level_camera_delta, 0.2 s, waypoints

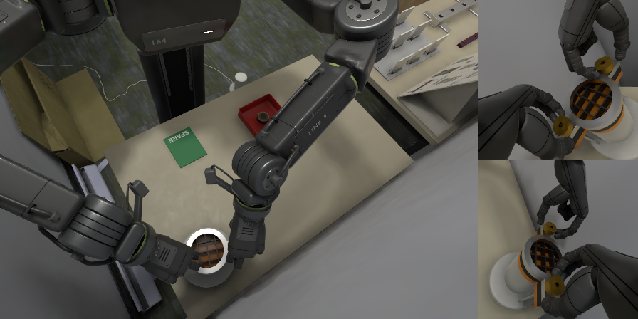R -63 555 47, -3 100 1, 93 3 -35, 30, tips 13 18 104, 20 60 105, 5 61 105, -8 34 50, -18 33 46. L 49 555 71, 0 100 2, 10 -2 99, 30, tips 12 -18 104, 20 -61 105, 5 -61 105, -8 -33 52, -18 -33 47. Base. Camera 722, 9 90 42, 99 -10 0

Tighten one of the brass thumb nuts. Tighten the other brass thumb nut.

R501499499501431497501t500500500i500500500m500500500r500499503l500500501 L500499499498430499501t500501501i500500500m500500500r499500502l500500502 B500500500
